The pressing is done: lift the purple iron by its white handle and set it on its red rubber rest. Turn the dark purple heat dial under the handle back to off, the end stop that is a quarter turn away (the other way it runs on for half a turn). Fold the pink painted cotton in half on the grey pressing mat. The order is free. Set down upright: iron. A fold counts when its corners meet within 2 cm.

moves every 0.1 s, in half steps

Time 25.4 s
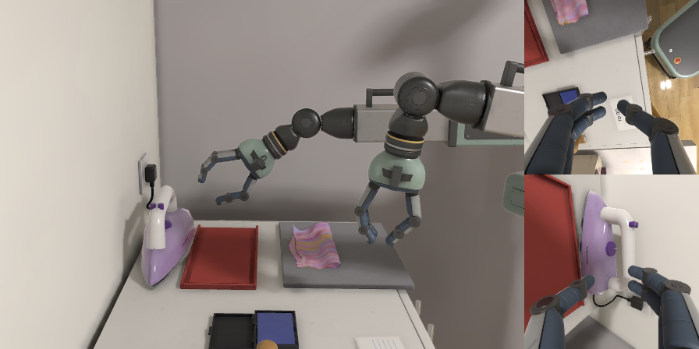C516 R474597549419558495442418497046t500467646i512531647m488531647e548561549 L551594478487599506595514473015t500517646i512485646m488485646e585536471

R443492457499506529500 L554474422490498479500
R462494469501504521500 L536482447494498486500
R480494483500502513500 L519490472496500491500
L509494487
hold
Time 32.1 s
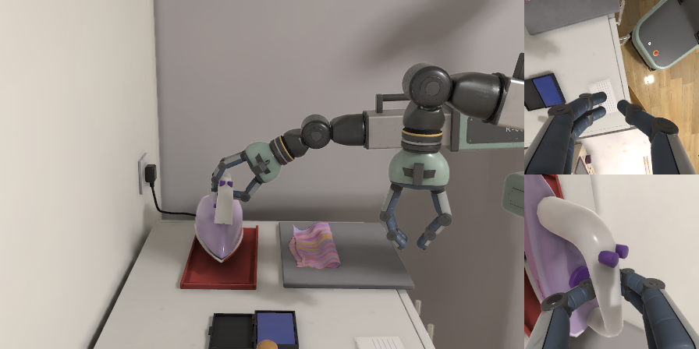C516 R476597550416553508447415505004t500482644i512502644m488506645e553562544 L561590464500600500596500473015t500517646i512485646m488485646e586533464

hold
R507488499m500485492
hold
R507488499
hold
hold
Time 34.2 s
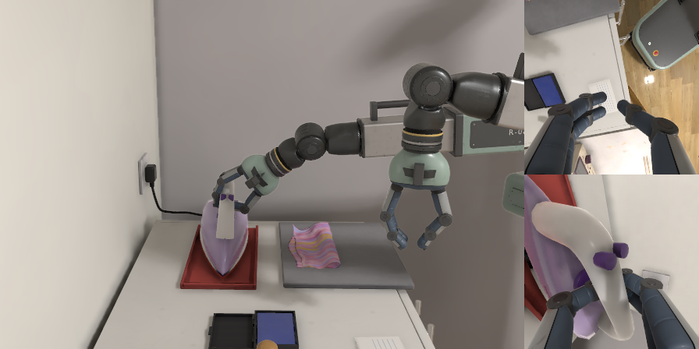C516 R477605549422560518441420512000t500492641i512499643m488504644e550566538 L561590464500600500596500473015t500517646i512485646m488485646e586533464

Ri500490495m500481491
Rt500511496
Ri500491495
Ri500490494m500481490
hold
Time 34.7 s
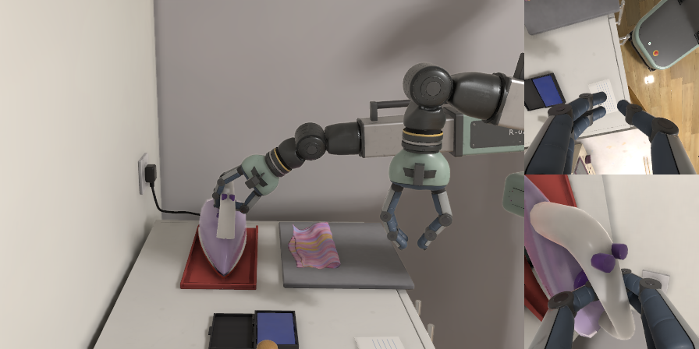C516 R477605549422560518441420512000t500492642i512498643m488504645e550566538 L561590464500600500596500473015t500517646i512485646m488485647e586533464

Rt500511495i500489494m500480490
hold
hold
Ri500489493
Ri500488493
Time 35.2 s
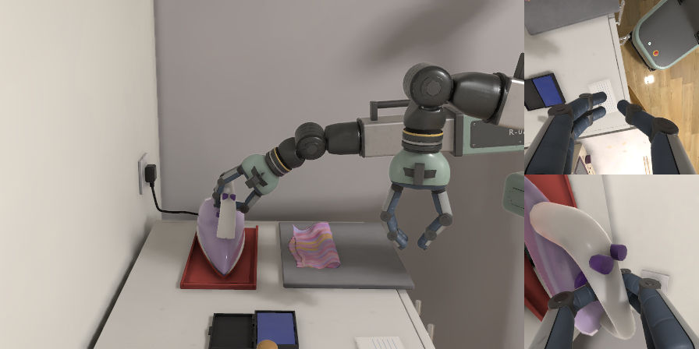C516 R477605550422560518441420511000t500492642i512497643m488503645e550565538 L561590464500600500596500473015t500517646i512485646m488485646e586533464

hold
Rt500511496
hold
hold
Ri500487492
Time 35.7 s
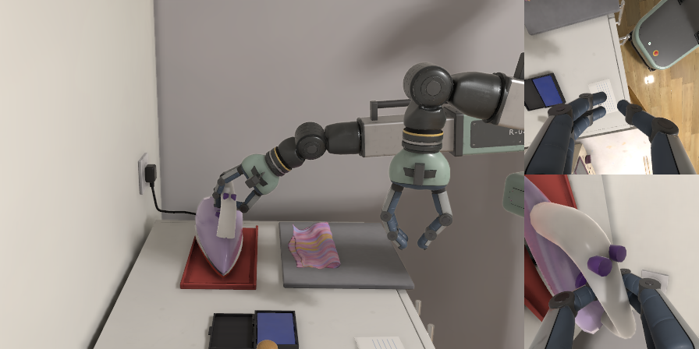C516 R477604549422560518441420511000t500492642i512497643m488503645e550565538 L561590464500600500596500473015t500517646i512485646m488485646e586533464

Rm500480490
hold
Ri500487492
Ri500486491
Ri500490495
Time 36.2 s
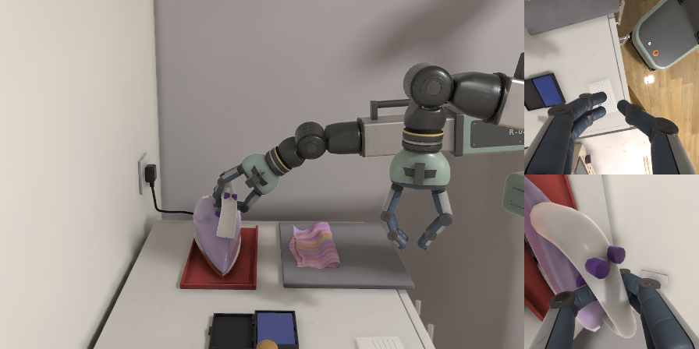C516 R477604549422560518441420511000t500492642i512497643m488503645e550565538 L561590464500600500596500473015t500517646i512485646m488485646e586533464

hold
hold
hold
R505508503
hold
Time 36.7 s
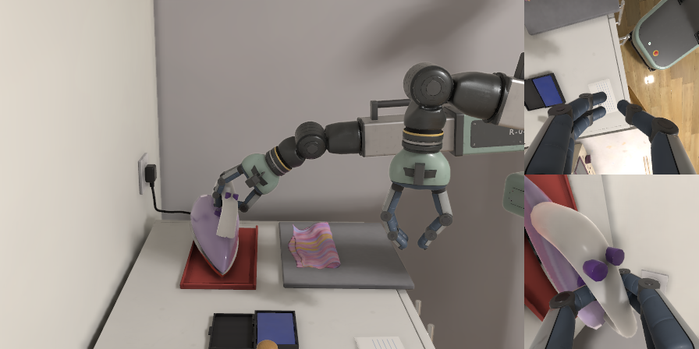C516 R477604549422560518441420511000t500492642i512497644m488503645e550565538 L561590464500600500596500473015t500517646i512485646m488485647e586533464

Rm500480490
hold
hold
hold
Rm500480490
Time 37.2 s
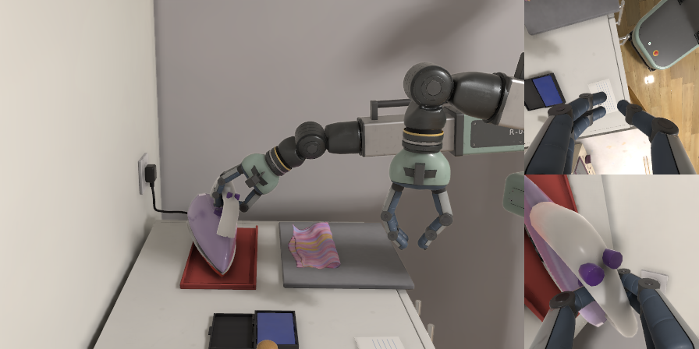C516 R477604549422560518441420511000t500493642i512497644m488502644e550565538 L561590464500600500596500473015t500517646i512485646m488485646e586533464

hold
hold
Rt500515492i500489494m500487494
hold
Ri500488494
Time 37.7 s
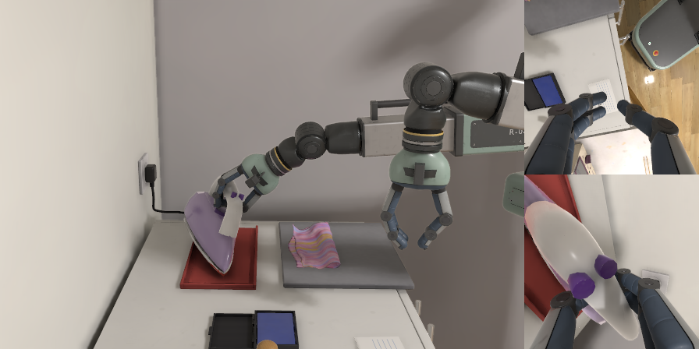C516 R477604550422560518441420512000t500494642i512497644m488499644e550565538 L561590464500600500596500473015t500517646i512485646m488485646e586533464

Rm500485492
hold
hold
hold
hold
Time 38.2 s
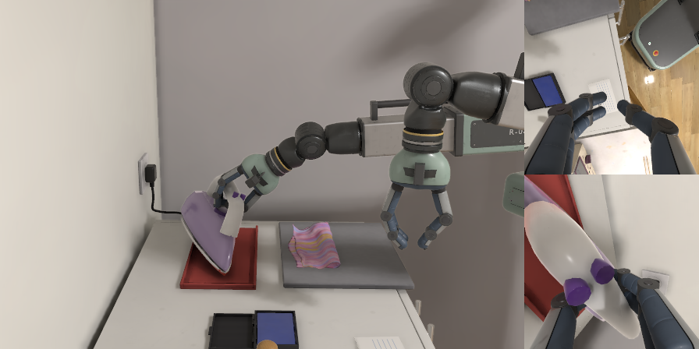C516 R477604550422560518441420512000t500494642i512497644m488499644e550565538 L561590464500600500596500473015t500517646i512485646m488485646e586533464

hold
hold
hold
hold
hold
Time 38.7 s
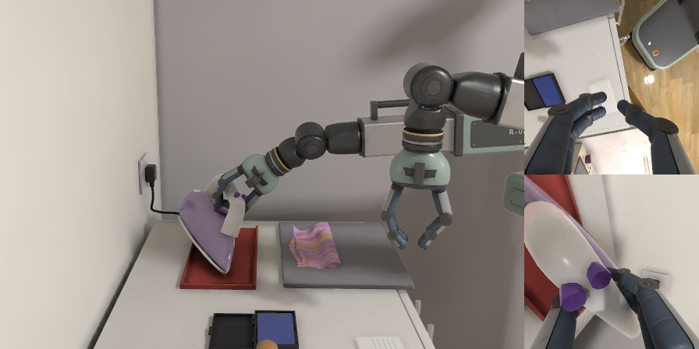C516 R477604550422560518441420512000t500494642i512497644m488499644e550565538 L561590464500600500596500473015t500517646i512485646m488485647e586533464

hold
Rm500485492
hold
hold
hold
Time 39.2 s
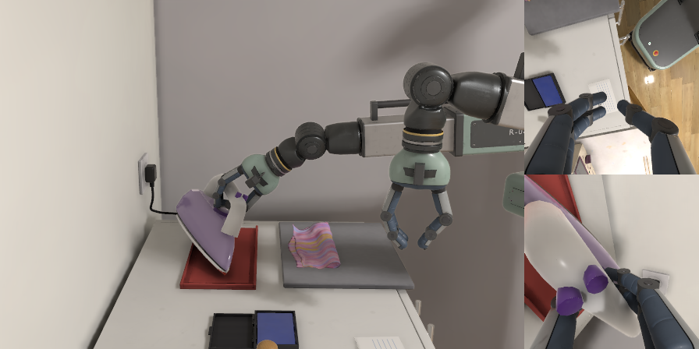C516 R477605550422560518441420512000t500494642i512497644m488499644e550565538 L561590464500600500596500473015t500517646i512485646m488485647e586533464

hold
hold
hold
hold
hold
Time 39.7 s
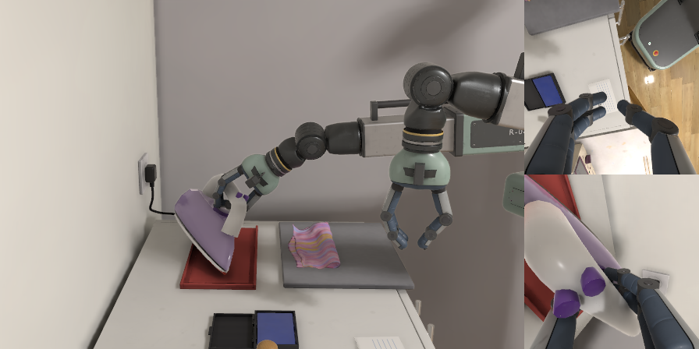C516 R477605550422560518441420512000t500494642i512497644m488499644e550565538 L561590464500600500596500473015t500517646i512485646m488485646e586533464

hold
hold
Ri500487493
hold
hold
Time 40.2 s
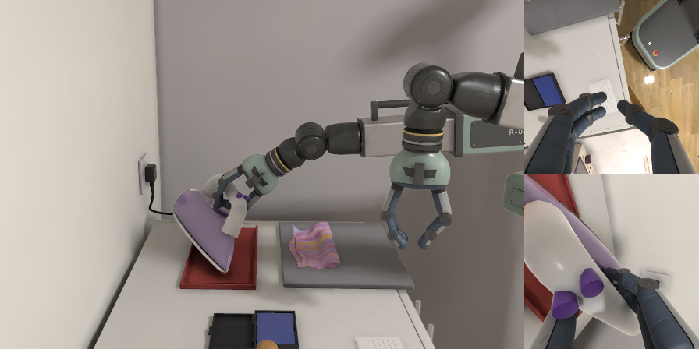C516 R477604550422560518441420512000t500494642i512498644m488499644e550565538 L561590464500600500596500473015t500517646i512485646m488485646e586533464

hold
hold
Rm500485492
hold
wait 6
R502504501499500497500
